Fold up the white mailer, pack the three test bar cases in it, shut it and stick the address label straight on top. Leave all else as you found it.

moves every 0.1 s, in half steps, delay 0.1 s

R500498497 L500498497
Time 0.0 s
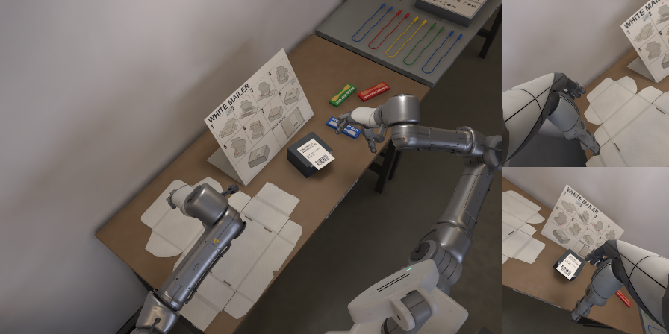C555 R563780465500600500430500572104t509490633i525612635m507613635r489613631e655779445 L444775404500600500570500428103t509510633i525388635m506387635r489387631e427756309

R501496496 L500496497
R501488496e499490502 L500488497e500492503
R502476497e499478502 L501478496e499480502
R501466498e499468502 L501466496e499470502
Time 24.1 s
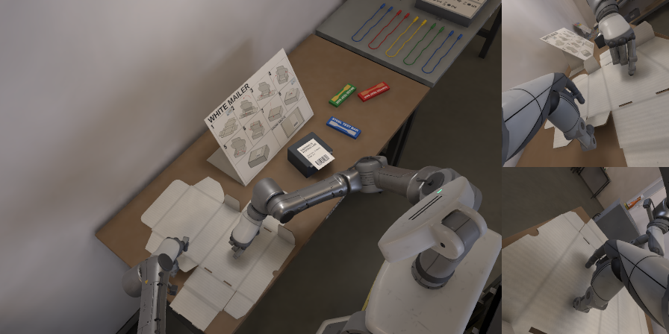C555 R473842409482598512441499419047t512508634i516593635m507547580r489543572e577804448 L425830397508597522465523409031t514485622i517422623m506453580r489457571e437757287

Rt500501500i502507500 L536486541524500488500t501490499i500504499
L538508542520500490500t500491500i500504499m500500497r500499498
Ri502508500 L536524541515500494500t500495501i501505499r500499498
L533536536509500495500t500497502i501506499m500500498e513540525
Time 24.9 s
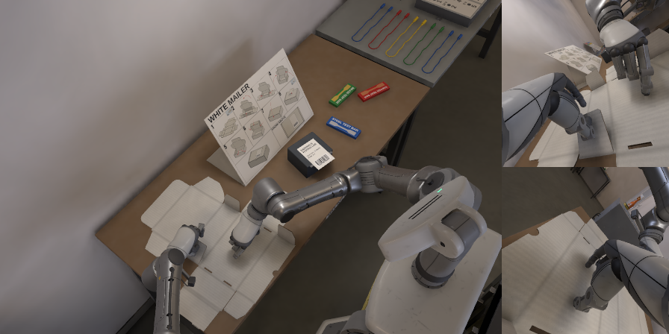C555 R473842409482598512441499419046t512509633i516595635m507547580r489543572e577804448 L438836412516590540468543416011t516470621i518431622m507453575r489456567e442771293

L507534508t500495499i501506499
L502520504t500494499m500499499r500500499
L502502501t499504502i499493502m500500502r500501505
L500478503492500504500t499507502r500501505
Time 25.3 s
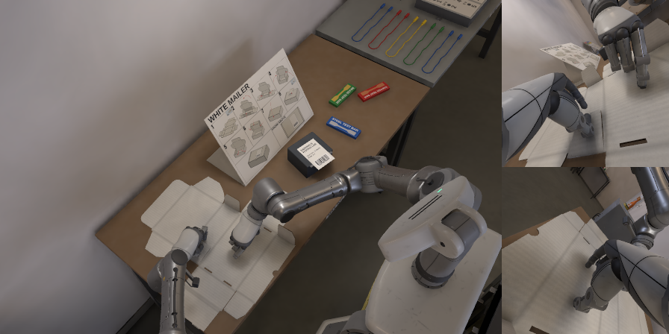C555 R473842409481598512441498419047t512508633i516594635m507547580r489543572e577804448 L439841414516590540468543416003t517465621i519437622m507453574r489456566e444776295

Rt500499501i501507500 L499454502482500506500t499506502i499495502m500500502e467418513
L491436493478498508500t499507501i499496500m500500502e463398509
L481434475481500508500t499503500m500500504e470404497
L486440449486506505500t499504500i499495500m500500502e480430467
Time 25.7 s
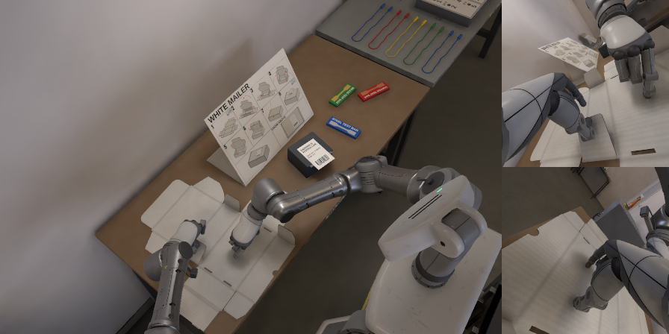C555 R473842409482598512441499419046t512508634i516594635m507547580r489543572e577804448 L437831412511595529466531411016t516473623i518428624m507453577r489457571e438762297

R503524500 L498448425490510503500t499505499i499493500m500500502e487448442
Rt500498500 L512466410493512502500i499493500
L521484408496512502500
L530502407497512500500
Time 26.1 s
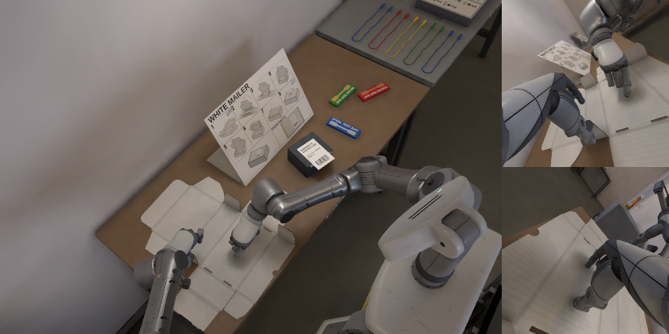C555 R473842409482598512441499419046t512508634i516594635m507547580r489543572e577804448 L438822396510597523459525412025t515478622i517420623m507453580r489457571e435749285

L537514407494512501500
L546522412494514501500e512494436
L552528416494514501500e512492446
Rt499498500i501508500 L560534423494512501500e512496451
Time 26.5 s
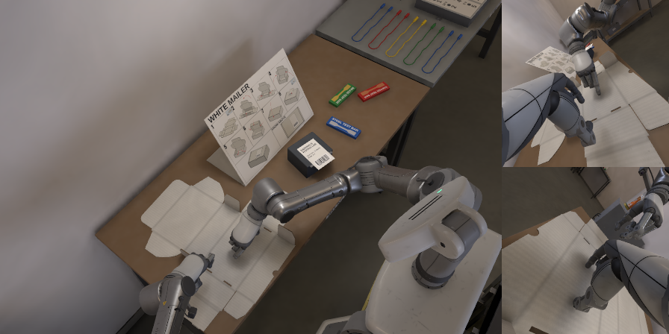C555 R473842409482598512441499419046t512508634i516594635m507547580r489543572e577804448 L446825376510598519451521415026t515479622i517419623m507453580r489457571e437746269

L567538430496512499500e513502457
L570542433496512499500e513506464
L563542438496512502500
L539548459
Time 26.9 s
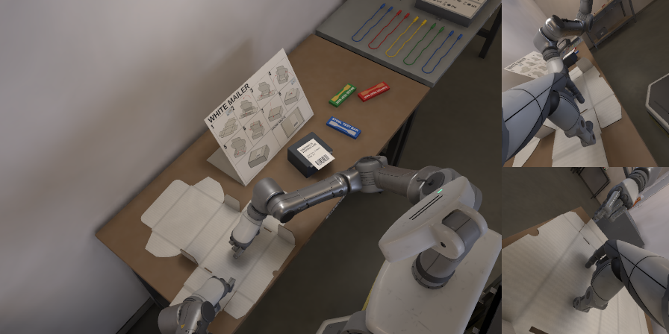C555 R473842409481598512441498419046t512508634i516594635m507547580r489543572e577804448 L460833361510598515444518419026t515479622i517419623m507453580r489457571e440746259

L512550484498504499500
Ri502508499 L501546498
Rt500497499i502509499 L502536504
L507518511
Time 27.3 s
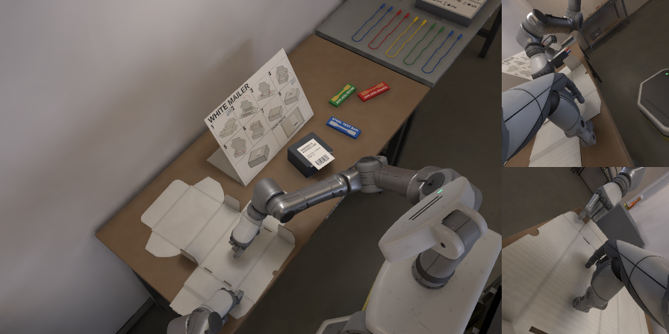C555 R473842409482598512441499419047t512508634i516594635m507547580r489543572e577804448 L464843357511598514442518420026t515479622i517419623m507453580r489457571e441751258

L512506517
L515502519
Rt500498501 L514502518t500501501e494500518
L509496512t500500502
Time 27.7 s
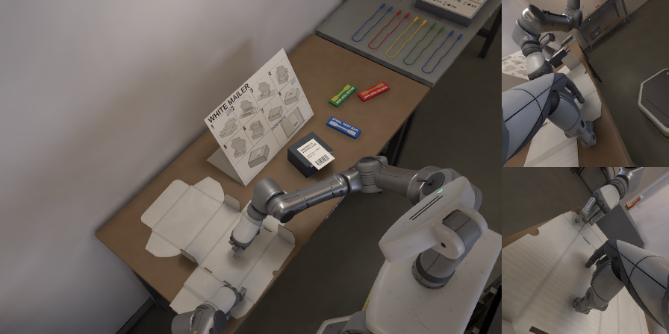C555 R473842409481598511441498419047t512507633i516594635m507547580r489543572e577804448 L466844360511599513442517420028t515480621i517419623m507453580r489457571e441753261

L504490508
L502484507t501496501
Rt500499500i501505500 L502480507t501495500
Rt500499500 L504474508t501494500
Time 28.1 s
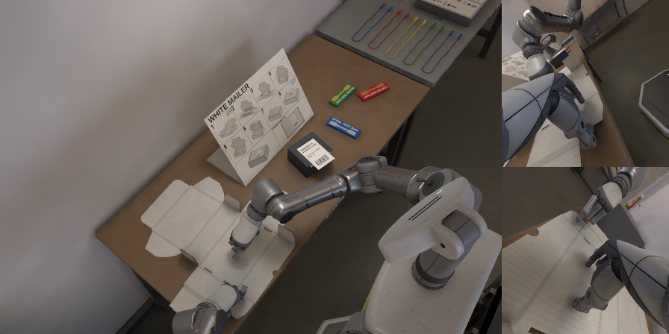C555 R473842409482598512441499419049t511507633i516597635m507547580r489543572e577804448 L466842361511599513442517420030t514483623i517419623m507453580r489457571e440752262

L505468509t501493499
Rt500500501i501504500 L509462515504500498500t501492499
Ri501503501 L514458521506500495500t500497500i500502500
L519458528512500491500t500495499i500503499
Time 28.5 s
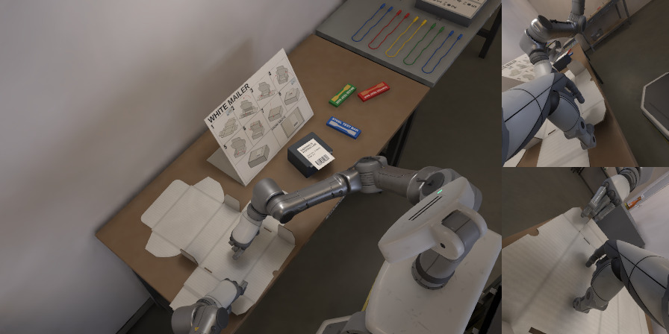C555 R473842409482598512441499419049t511507634i516597635m507547580r489543572e577804448 L467835362511598515443519420031t514483623i517419623m507453580r489457571e440749261

Ri501503501 L524462534516500489500t501493499i501505499m500500498r500500498
Ri501500500 L528472539518500486500t501491499m500500497r500500497
Rt500507500i501492500m500500499r500500499 L532484543521502483500t501490499i500504500
Rt500515500i501484500m500500496r500500497 L536504545518502486500t501490500i500504500m500500498r500500498e504548518
